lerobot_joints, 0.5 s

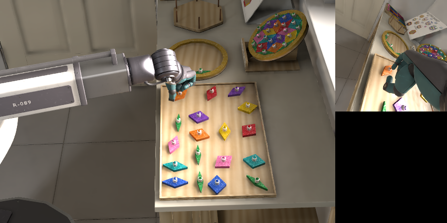R joints -26 91 98 33 -71 -62, 573 365 38, 1 1 -100, 13 99 1, 7, tips 17 29 104, 18 66 105, 6 36 86, -9 31 78, -18 32 70. Torso joints 511. Camera 874 -870 1154, -19 70 -68, 97 22 -4
{"j1.pos": -25.5, "j2.pos": 90.6, "j3.pos": 98.3, "j4.pos": 32.7, "j5.pos": -70.7, "j6.pos": -62.4, "grip.pos": 8, "thumb_x.pos": 17.4, "thumb_y.pos": 29.1, "thumb_z.pos": 104.3, "index_x.pos": 17.7, "index_y.pos": 66.2, "index_z.pos": 105.3, "middle_x.pos": 6.5, "middle_y.pos": 36.4, "middle_z.pos": 86.3, "ring_x.pos": -8.6, "ring_y.pos": 31.3, "ring_z.pos": 78.4, "little_x.pos": -18.0, "little_y.pos": 32.0, "little_z.pos": 70.3, "t1.pos": 511.4}

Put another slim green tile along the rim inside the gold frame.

{"j1.pos": -16.5, "j2.pos": 89.8, "j3.pos": 91.6, "j4.pos": 34.7, "j5.pos": -75.2, "j6.pos": -70.6, "grip.pos": 7, "thumb_x.pos": 17.3, "thumb_y.pos": 29.2, "thumb_z.pos": 104.3, "index_x.pos": 17.6, "index_y.pos": 66.1, "index_z.pos": 105.3, "middle_x.pos": 6.4, "middle_y.pos": 36.3, "middle_z.pos": 86.3, "ring_x.pos": -8.7, "ring_y.pos": 31.1, "ring_z.pos": 77.7, "little_x.pos": -17.6, "little_y.pos": 32.2, "little_z.pos": 70.9, "t1.pos": 511.4}
